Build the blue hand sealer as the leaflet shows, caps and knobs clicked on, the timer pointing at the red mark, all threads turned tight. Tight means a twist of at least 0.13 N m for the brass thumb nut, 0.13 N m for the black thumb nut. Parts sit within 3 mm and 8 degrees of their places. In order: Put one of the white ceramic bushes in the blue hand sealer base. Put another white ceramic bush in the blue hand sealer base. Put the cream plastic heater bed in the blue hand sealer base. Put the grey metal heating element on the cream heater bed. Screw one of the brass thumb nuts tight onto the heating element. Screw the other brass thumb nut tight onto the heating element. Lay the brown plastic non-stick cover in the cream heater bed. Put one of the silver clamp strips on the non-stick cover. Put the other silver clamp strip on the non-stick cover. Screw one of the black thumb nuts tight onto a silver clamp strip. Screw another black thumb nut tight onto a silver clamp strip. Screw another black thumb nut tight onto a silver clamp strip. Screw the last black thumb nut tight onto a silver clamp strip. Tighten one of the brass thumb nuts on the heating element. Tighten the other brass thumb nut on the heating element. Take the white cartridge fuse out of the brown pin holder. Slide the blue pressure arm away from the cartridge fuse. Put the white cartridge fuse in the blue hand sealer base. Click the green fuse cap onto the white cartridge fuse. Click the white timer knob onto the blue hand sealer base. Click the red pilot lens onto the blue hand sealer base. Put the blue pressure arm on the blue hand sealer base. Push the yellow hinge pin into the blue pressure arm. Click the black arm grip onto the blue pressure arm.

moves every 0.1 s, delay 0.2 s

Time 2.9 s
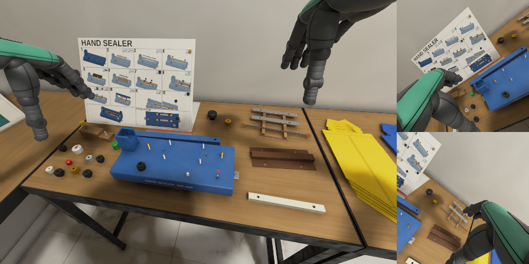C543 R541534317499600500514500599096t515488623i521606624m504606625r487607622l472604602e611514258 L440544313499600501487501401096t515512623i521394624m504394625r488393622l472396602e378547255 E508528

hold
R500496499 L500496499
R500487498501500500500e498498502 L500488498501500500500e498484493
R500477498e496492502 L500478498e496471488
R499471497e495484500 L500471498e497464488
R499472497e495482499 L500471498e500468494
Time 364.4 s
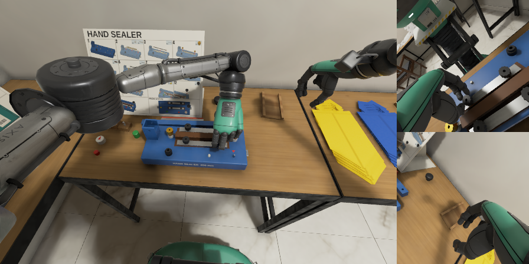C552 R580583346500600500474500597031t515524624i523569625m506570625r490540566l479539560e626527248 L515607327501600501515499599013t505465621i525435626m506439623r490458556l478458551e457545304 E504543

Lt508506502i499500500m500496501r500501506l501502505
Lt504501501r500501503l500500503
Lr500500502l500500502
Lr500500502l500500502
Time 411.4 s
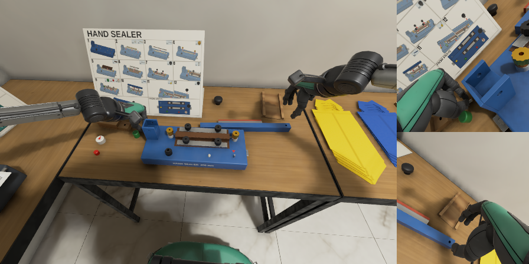C552 R577599352500600500505500600046t515517624i524577625m507578625r490540566l478540559e621527259 L448620350500600500467500405000t515459624i517447626m506457568r491459560l479460555e385538272 E504543

hold
L500501499500499500500t501494498i501506498
L501501499500497500500t501493498
L502501499500495500500m500499499
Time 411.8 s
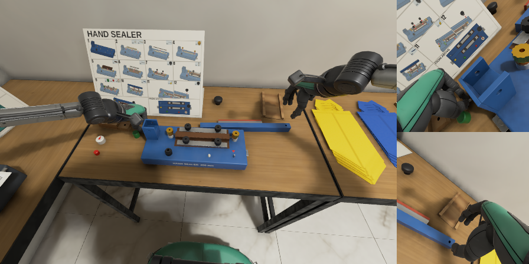C552 R577599352500600500505500600046t515517624i524577625m507578625r490540566l478540559e621527259 L448622351500600500468501405000t514458623i517448626m506457568r491459560l479460555e385539272 E504543

L503501498500492500500
L503501497500491500500i501507498
L504501495500493500500
L504501493t502493499r499500499
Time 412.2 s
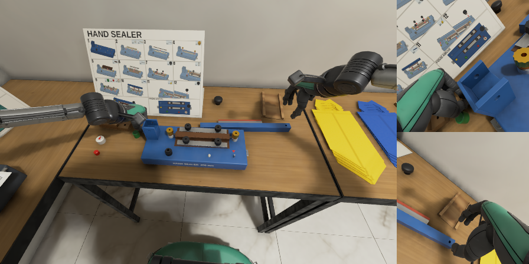C552 R577600352500600500505500600046t515517624i524577625m507578625r490540566l478540559e621527259 L449622350500600501476501403000t514457623i517449626m506456567r491459560l479460555e385539272 E504543

L504501492
L504501491
L502501490499499500500i500507497
L500502490t503493498i500508497
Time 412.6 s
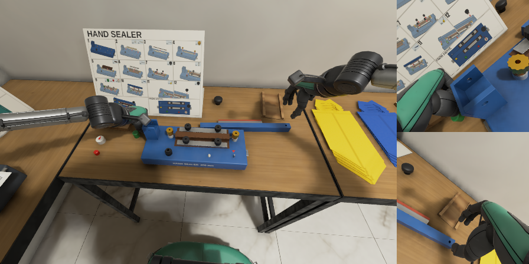C552 R577599352500600500505500600046t515517624i524577625m507578625r490540566l478540559e621527259 L450621348500600501480501402000t513457624i518449626m506456567r490459560l479460555e385540272 E504543

L499502490
L497502489t504493498
L495501488l500500499
L493501489
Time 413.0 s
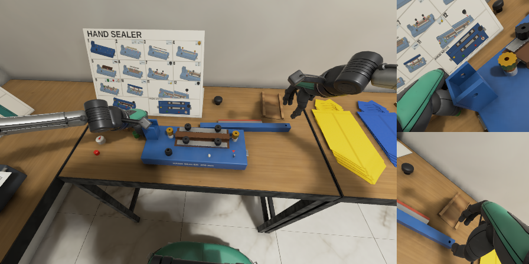C552 R577600352500600500505500600046t515517624i524577625m507578625r490540566l478540559e621527259 L451622344500600501481501402000t511456624i517449625m506456567r490459560l479460555e384540270 E504543

L491502489
L488502489
L487502489m500500499
L486502489500501500500
